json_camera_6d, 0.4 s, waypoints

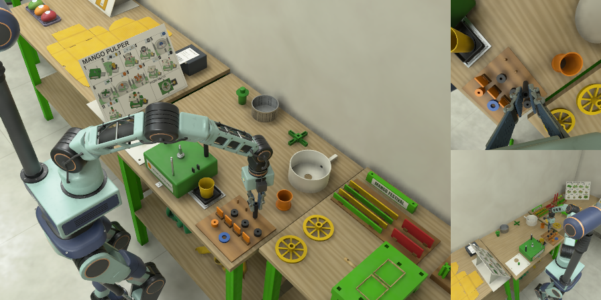R 107 191 1743, 1 70 72, 96 -20 19, 16. Base. Camera 2264, 0 -69 -72
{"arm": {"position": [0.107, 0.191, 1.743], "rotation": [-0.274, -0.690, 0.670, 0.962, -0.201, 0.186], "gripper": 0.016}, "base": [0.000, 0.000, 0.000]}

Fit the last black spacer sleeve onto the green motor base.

{"arm": {"position": [0.078, 0.126, 1.695], "rotation": [-0.273, -0.691, 0.669, 0.962, -0.200, 0.185], "gripper": 0.000}, "base": [0.000, 0.000, 0.000]}
